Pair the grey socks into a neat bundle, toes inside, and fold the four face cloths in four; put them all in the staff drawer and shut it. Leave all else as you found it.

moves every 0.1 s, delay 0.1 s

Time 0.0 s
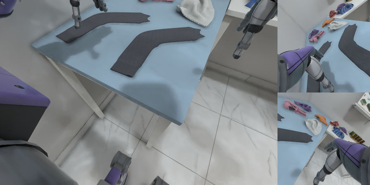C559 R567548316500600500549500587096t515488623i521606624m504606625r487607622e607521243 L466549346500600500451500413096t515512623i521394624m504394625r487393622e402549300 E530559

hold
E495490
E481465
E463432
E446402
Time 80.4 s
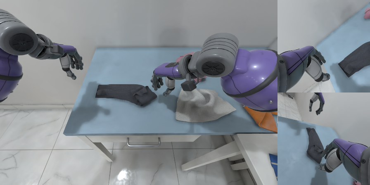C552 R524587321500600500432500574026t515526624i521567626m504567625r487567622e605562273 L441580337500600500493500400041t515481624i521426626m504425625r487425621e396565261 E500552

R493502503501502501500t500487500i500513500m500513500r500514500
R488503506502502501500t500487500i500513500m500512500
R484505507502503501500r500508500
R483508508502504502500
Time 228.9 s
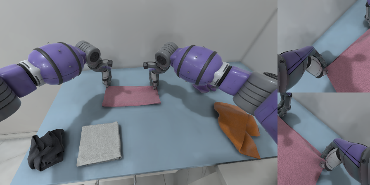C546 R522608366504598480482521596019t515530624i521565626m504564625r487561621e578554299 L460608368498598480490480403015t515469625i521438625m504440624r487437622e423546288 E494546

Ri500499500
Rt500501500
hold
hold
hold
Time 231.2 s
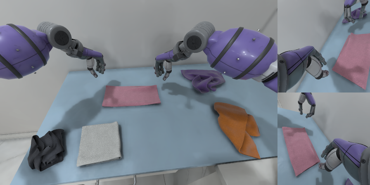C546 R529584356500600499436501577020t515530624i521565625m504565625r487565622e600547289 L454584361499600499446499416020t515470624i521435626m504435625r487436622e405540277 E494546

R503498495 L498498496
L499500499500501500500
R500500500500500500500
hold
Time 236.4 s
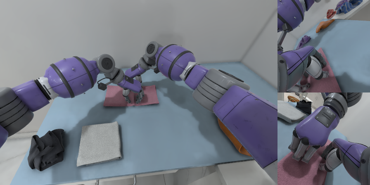C546 R494609362500600500400500494020t515528625i521563626m504563625r487563622e553555303 L496610341501600500400501494019t515472624i521437625m504438626r487437622e425556286 E494546

Rt500506500i500494500r500495500 Lt500495500i500505500m500506500r500505500
Rt500507500i500494500m500495500r500494500 L500504500t500495500i500505500m500506500r500505500
Rt500508500i500493500m500494500r500494500 Lt500494500i500505500m500506500r500505500
Rt500508499i500493500m500494500r500494500 Lt500494500i500505500m500506500r500505500
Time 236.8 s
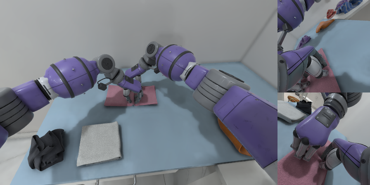C546 R494609362500600500400500494010t515532626i521557626m504557626r487556622e554556304 L496610341501600500400501494010t515469625i521443626m504444626r487442622e425557286 E494546

Rt500509499i500492499m500494500r500494500 Lt500492499i500506500m500507499r500506500
Rt500504498i500491498m500493499r500494500 Lt501497499i500506500m500502499r500506500
Ri500496499m500493499r500494500 L498504500i500507499r500506500
R501504501t500511497i499494498m500497498 Lt501490497i500505498m501504498r500506499
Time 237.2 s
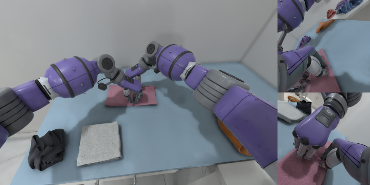C546 R494609362500600500400500494006t516532626i522552626m504553627r487549622e553555304 L496610341501600500400501494007t515469625i521448626m503446626r487448622e425557286 E494546

Rt501525493i498488496m501495497 Lt502477493i499511496m501508497
Rt503536486i498482492m501492495 L499504500t504466486i499516492m501511495
Rt504539482i498478490m501490494 Lt505463483i499519490m501512494
hold
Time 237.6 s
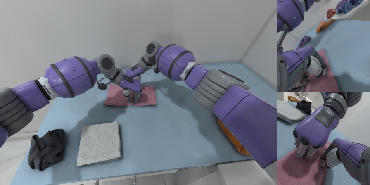C546 R494609362500600500400500494002t516536625i521552626m504553626r487547622e553555304 L496610341501600500400501494003t513466625i518449625m504447626r487451622e425557286 E494546

hold
Lt505465484
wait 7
R501501500 L499502500
R501498500 L499499500
R501494501 L499494499
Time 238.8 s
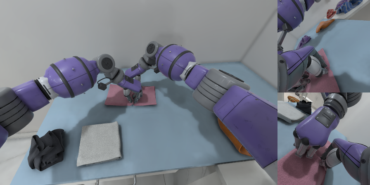C546 R494609362500600500400500494001t516536625i521552626m505553626r487547622e554555303 L496609341501600500400501494002t514465625i519448625m505447626r487451622e425556286 E494546

R500490501 L499489499i500520491
R500486500 L500485500
R500484500 L501484500500501500500
R501483500 L500483500
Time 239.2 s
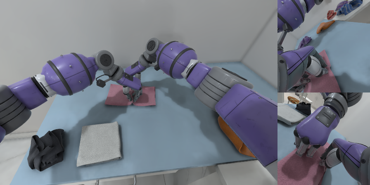C546 R495604362500600500400500494001t516537625i521552626m505553626r487547622e555553304 L496604341501600500400501494002t514465625i520448626m505447626r487452622e425554286 E494546

R501484500 L500483500
R500484500 L500484501r501501500
R500487500 L500487500
R500491500 L500490500
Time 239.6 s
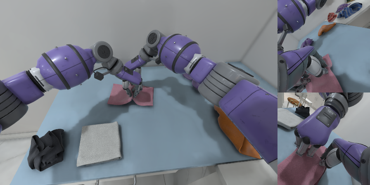C546 R495597362500600500400500494001t516537625i521552626m505553626r487547622e557551304 L496598341500600500400500494002t515465625i520448626m505447626r487452622e424551287 E494546

R500494500 L500493500
R500496500 L500497500
L500499500500500501500
hold
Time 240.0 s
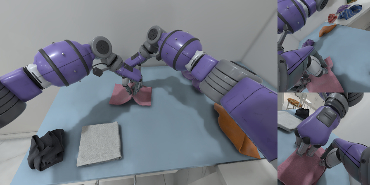C546 R495595362500600500400500494001t516537625i521552626m505553626r487547622e557550305 L496595341500600500400500494002t515465625i520448626m505447626r488452622e424550287 E494546

hold
R500495500 L500495500
R500489500 L500488500
R500480500 L500480499e498488502
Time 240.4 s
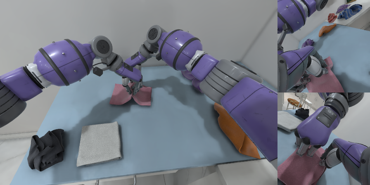C546 R495593362500600500400500494001t516537625i521552626m505553626r487547622e557549305 L496593341500600500400500494002t515465625i520448626m505447626r488452622e424549287 E494546

R501475499 L501475498e498485502
R501471498 L502471498e499485502
R502472497499501499500 L503471497e499485502
R503474497 L504473497
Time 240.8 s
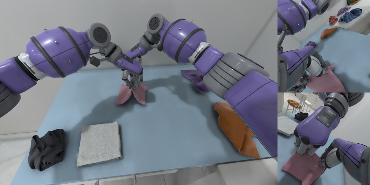C546 R495582361500600500400500494001t516537625i521552626m505553626r487547622e559544306 L496583340500600500400500494002t515465625i520448626m505447626r488452622e423542288 E494546

R504479496500500500500 L504479496
R506484493 L506484493
R509488489500499500500e517496498 L509487489500499500500
R512490484e523498496 L513490485
